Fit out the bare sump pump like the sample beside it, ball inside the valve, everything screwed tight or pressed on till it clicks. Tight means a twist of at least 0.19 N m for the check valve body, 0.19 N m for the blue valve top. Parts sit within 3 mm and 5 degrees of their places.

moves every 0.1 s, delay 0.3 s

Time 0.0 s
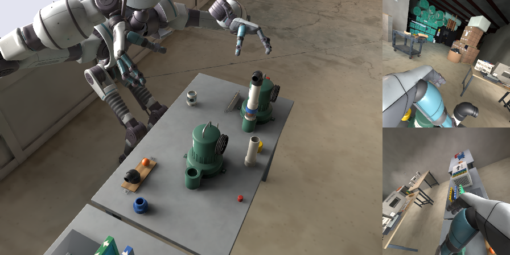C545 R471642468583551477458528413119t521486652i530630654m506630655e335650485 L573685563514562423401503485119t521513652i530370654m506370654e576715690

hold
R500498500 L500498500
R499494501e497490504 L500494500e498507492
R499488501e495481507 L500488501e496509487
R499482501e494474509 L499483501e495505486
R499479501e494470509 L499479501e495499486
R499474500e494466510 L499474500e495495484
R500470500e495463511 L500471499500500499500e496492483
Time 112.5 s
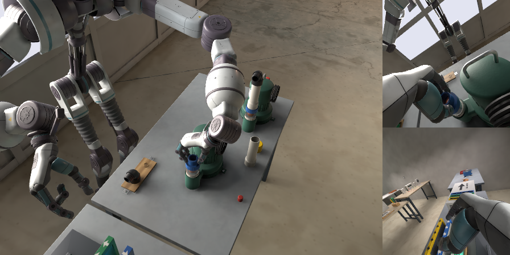C545 R430678361570565469459500409035t521520653i522596655m509555593e297680424 L507741451499600499585500447031t522468653i533416655m509416655e526654539

L501500501501527498500
L501500501501510498500t497463486i499519494m500516493
L502500501
Lt495462486
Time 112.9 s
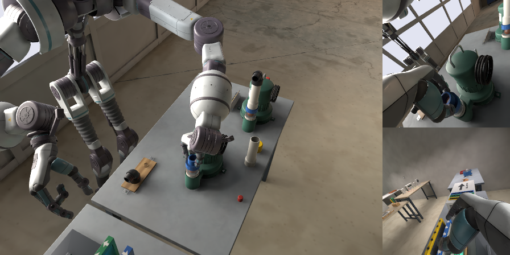C545 R430678361570564469459501409035t521520653i522596655m509555593e296680424 L506741451499600500541500409031t528468653i533416655m508418654e520650528

L502500501500509499500
L502500501500530499500e496488492
L502500501500541499500t495463486
L501500500500529499500
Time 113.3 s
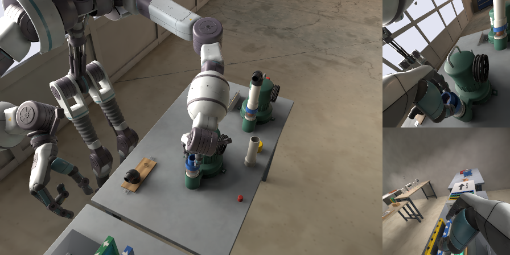C545 R430678361570564469459501409035t521520653i522596655m509555593e296680424 L506741451499600500536500407031t527468653i534416655m509418654e519650527

L502500500500512499500t487464486
L501500500
Lt486464486i498516495
Lt494479494i498509498m500510497
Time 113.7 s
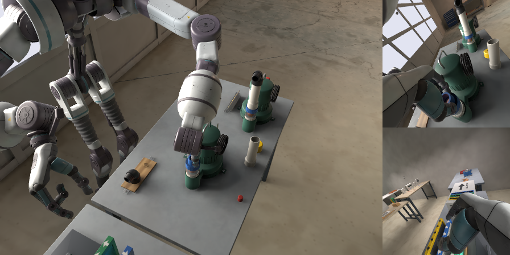C545 R430678361570564469459501409035t521520653i522596655m509555593e297680424 L507741451500600500500500400029t532467653i534418654m508418654e518646525

Lt499496499i500501500m500503499
L500500500500501500500t501501500i500499500m500501500
L501500500500500500500i500499500m501500500
L502500500500499500500t499501500i500499500m500499500
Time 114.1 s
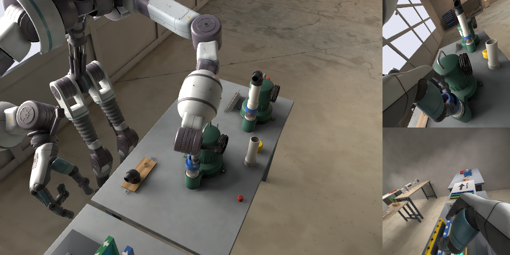C545 R430678361570564469459500409035t521520653i522596655m509555593e297680424 L507741451500600500500500400029t532467653i534418654m507417654e518646525

Li500498500
L502500500500491500500t499503500i500495500m500497500
L501500500500471500500t495508500i499492500m501492499e503508505
L501501501500453500500t492509500i499492500m501490499
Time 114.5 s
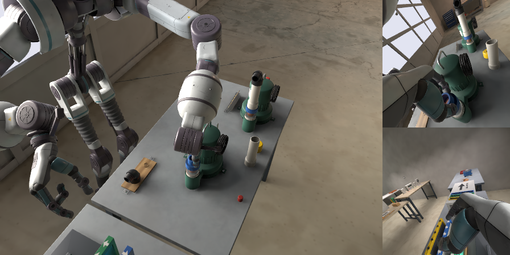C545 R430678361570564469459500409035t521520653i522596655m509555593e296680424 L507741451500600500501500400033t532469653i535416654m508415654e518646525

L502501501500445500500t492506500i499495500m501494500e513514522
L502501502500452501500
L501499501499472501500t497500500
L499500501499490501500m500501500
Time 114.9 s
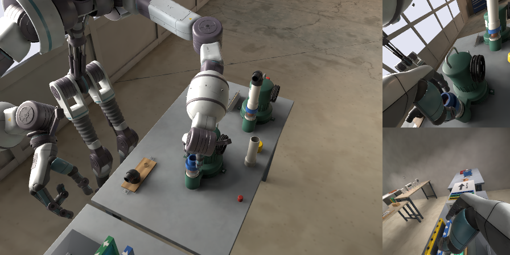C545 R430678361570564469459501409035t521520653i522596655m509555593e296680424 L507741451501600501553500415050t525477653i534407654m508406654e521651529

hold
Lt499497500i500502500m500502500
Lt499494500i500505500m500505500
Lt499491500i500509500m500509500
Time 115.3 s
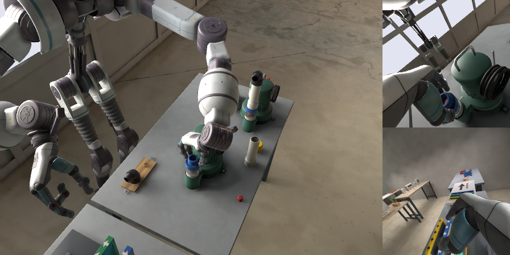C545 R430678361570564469459500409035t521520653i522596655m509555593e296680424 L508741452500600500572500431050t522478653i533407654m509406654e524653534

Lt500489500i500510500m500511500
Lt500490500i500510500m501500500
Lt501496499i500500499m500503499
Lt502482495i499505498m500509496
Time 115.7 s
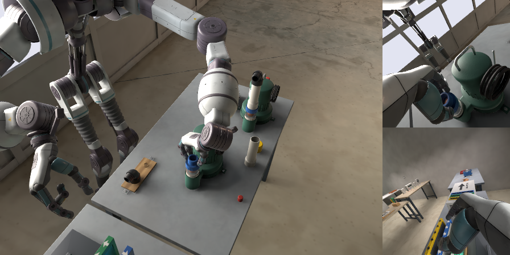C545 R430678361570564469459500409035t521520653i522596655m509555593e297680424 L508741452500600500572500431035t521469653i533415654m509412655e524653534

Lt502476492i498508497m499514495
L500500500500509500500t502478493
L499500500500530500500t503472491i498514496m499518494e489491482
L499500499500540499500t502476493i499512497m500516495
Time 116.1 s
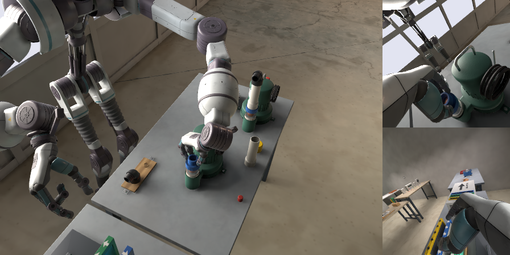C545 R430678361570564469459500409035t521520653i522596655m509555593e296680424 L508741451500600500572500431032t522467653i533416654m509412654e524653534

L499499499501528499500t499472491i499514497m500517495
Lt494469489i499516496m500516495
Lt492466487i498517495m500518494
hold
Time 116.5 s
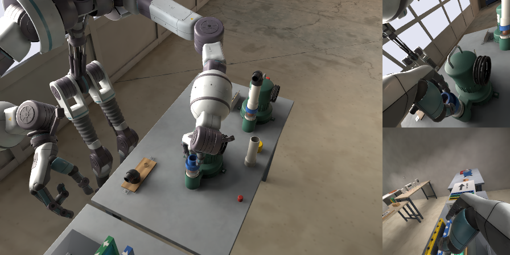C545 R430678361570564469459501409035t521520653i522596655m509555593e297680424 L507741451500600500540500408029t530466653i533417654m508415654e520650528

L500500500500510500500t491466487m501518493
L500500500500531499500e496488492
L499500500500542499500
L498500500500530500500t489467487i498513496
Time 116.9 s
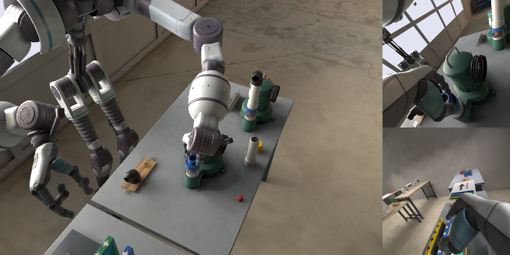C545 R430678361570564469459500409035t521520653i522596655m509555593e297680424 L508741451500600500536500407027t530465652i534419654m507415654e519650527

Lt486469487m501519492
hold
hold
L495499500t494482495i500505499m501512496
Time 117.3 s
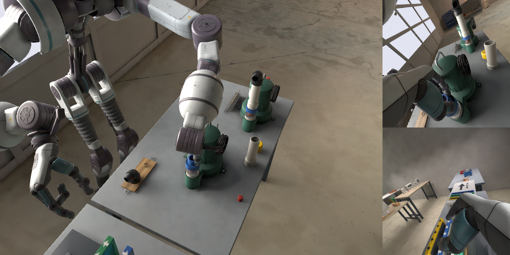C545 R431678361570564469459500409035t521520653i522596655m509555593e297680424 L509741451500600500498500400021t531462652i533424652m508415654e519646525

L495499500500500500500t498497500i500501500m500502500
L496499500t500501500i500499500m499500500
L497500500500499500500m499500500
L498500499t498500499i499499499m500499499
L499500499500495500500t498500500
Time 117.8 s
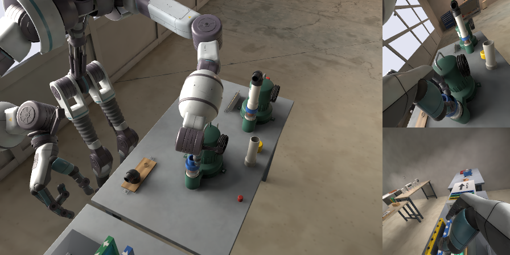C545 R430678361570564469459500409035t521520653i522596655m509555593e296680424 L509741451500600500499500400023t533463652i533424653m508415655e519646525

L499500500500477500500t498504500i500496500m500496500e501506503
L499500501499457500500t493511501i500489501m500492500
L500500501499446501500t489515501i500484502m501490500e511515519
L501501502500447501500t492510501i500485502m501494500
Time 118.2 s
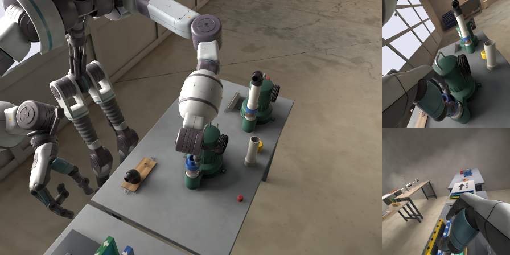C545 R430678361570564469459500409035t521520653i522596655m509555593e296680424 L509741451500600500504500400027t533464652i533421652m508412654e518647525

L501499501500465501500t495504500i501494501m501500500
Li501501500
Lm500503500
Lt499497500m500501500
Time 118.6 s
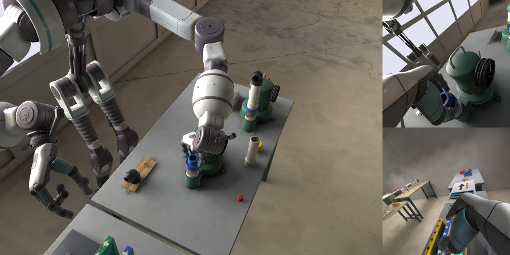C545 R430678361570564469459500409035t521520653i522596655m509555593e296680424 L509741451501600500567500426053t523477653i533404655m509403654e523652533

L500501500t499494500i500504500m500504500
Lt500491500i500507500m500507500
Lt500490500i500510500m500510500
Lt500490500i500511500m500499500
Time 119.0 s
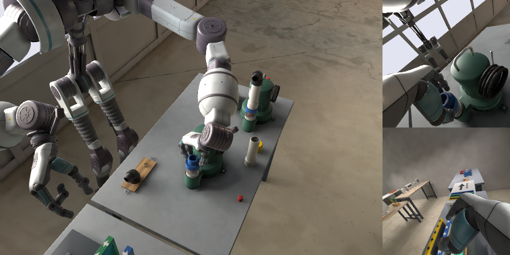C545 R430678361570564469459501409035t521520653i522596655m509555593e296680424 L508741451500600500571500429049t522476653i534407655m509406654e523653533

Lt500501500i499500500m500502499
Lt501488496i499504498m500509497
Lt502477492i498509496m500516495
L500500500500503500500i499510497m500514496
